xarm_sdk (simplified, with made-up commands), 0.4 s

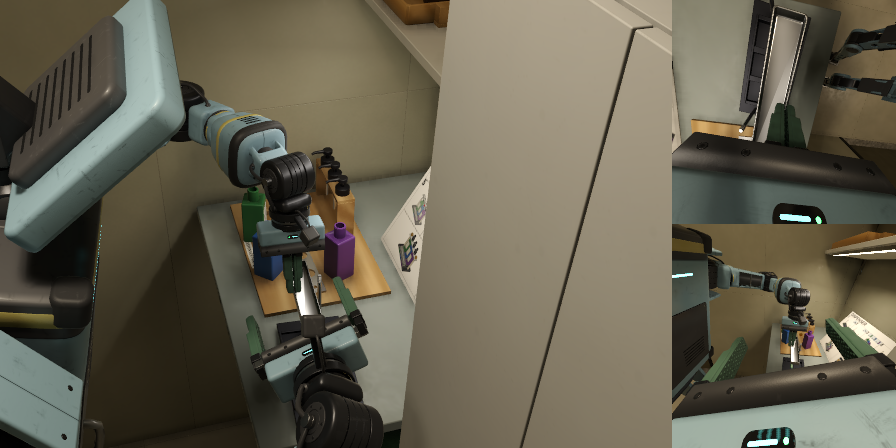R 370 -91 409, -8 99 -7, 94 10 33, 110. L 403 215 173, 1 -21 -98, -100 -5 0, 2. Base. Camera 282 -795 1081, 15 78 -60, 98 -17 2
right.set_servo_cartesian([370.1, -91.4, 409.1, 101.4, -70.0, 174.1])
right.set_gripper_position(850)
left.set_servo_cartesian([402.9, 215.1, 173.2, 179.9, -12.2, -87.3])
left.set_gripper_position(18)
base.move(0.0, 0.0, 0.0)

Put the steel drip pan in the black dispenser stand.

right.set_servo_cartesian([370.0, -91.2, 409.4, 101.4, -70.0, 174.1])
left.set_servo_cartesian([386.4, 187.4, 84.0, 180.1, -12.2, -88.2])
left.set_gripper_position(0)
base.move(-0.1, 0.2, 0.0)
